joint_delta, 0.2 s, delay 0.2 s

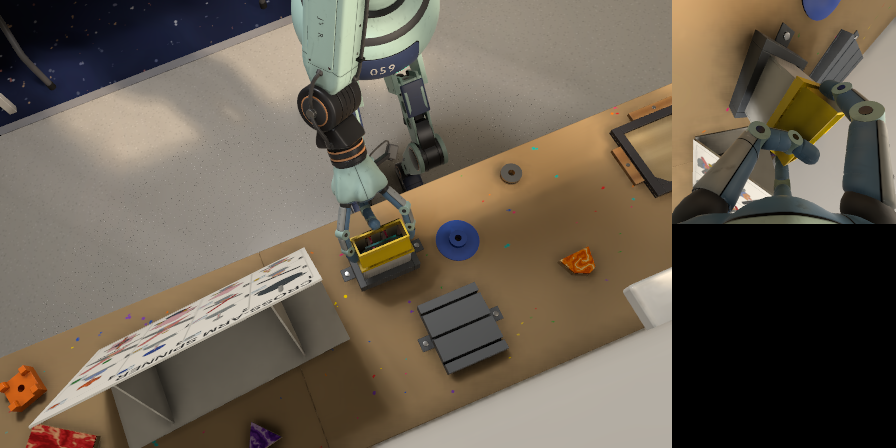R joints 30 20 129 -64 -27 38, 455 -174 86, 63 5 -78, 77 4 63, 77, tips 0 28 102, 50 23 150, -51 24 150. Torso joints 232. Base. Camera 763 -260 955, -37 3 -93, 31 95 -10

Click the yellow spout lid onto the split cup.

R499507500512498487485t500500500i481497499m519496500 B500500500
